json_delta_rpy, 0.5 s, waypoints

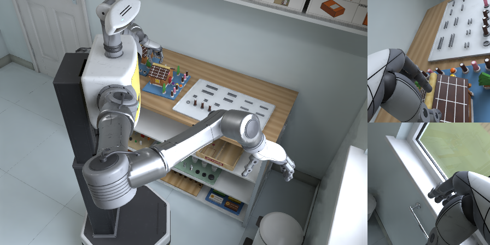R 543 -443 496, 0 0 -100, 100 0 0, 104, tips 9 -10 133, 25 112 135, 7 113 135, -11 113 131. L 174 638 173, 4 1 -100, -99 -11 -4, 19, tips 15 -26 135, 17 -75 136, 7 -47 80, -11 -43 71. Base. Camera 251 -1039 1265, 5 72 -69, 100 -3 4

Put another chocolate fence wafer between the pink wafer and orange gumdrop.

{"right": {"position": {"x": 0.6, "y": 0.0, "z": -0.2}, "thumb": {"thumb_x": 0.0, "thumb_y": 0.1, "thumb_z": 0.0}}, "left": {"position": {"x": 146.3, "y": -125.3, "z": -46.3}, "rotation": {"roll": -0.5, "pitch": -0.8, "yaw": -13.8}, "thumb": {"thumb_x": 0.2, "thumb_y": -0.5, "thumb_z": 0.0}, "index": {"index_x": -0.2, "index_y": 0.7, "index_z": -0.1}, "middle": {"middle_x": 0.1, "middle_y": -0.2, "middle_z": 0.1}, "ring": {"ring_x": 0.0, "ring_y": -0.2, "ring_z": -0.4}}}
